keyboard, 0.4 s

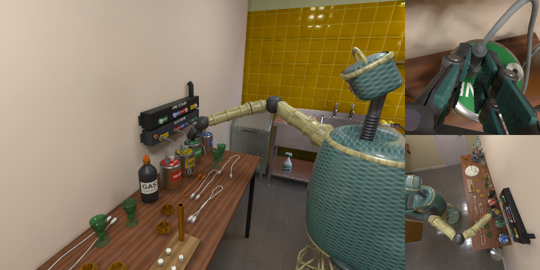R -88 587 1505, -40 69 60, 83 0 55, 15. Base. Camera 804, 0 35 94, 100 -1 0

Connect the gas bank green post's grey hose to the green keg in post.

> f13 l1 x15
